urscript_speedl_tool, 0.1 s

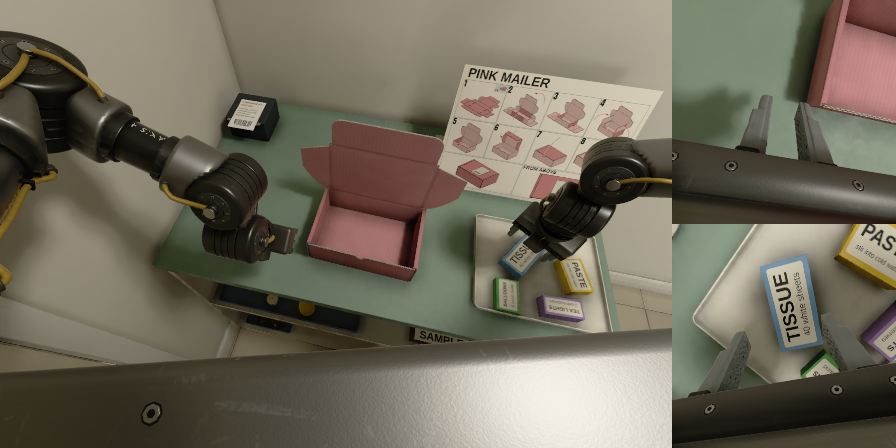R 427 643 315, 18 97 18, 66 2 -75, 72. L -120 600 316, 12 88 47, 97 0 -25, 24. Base. Camera 730, 0 87 49, 100 0 0

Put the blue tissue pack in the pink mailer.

speedl(in_tool([0.008, 0.010, -0.001, 0.00, 0.00, 0.00]), a=5) # right
rq_move(87) # right
speedl(in_tool([0.000, 0.000, 0.000, 0.00, 0.00, 0.00]), a=5) # left
rq_move(199) # left
set_base([0.000, 0.000, 0.00])
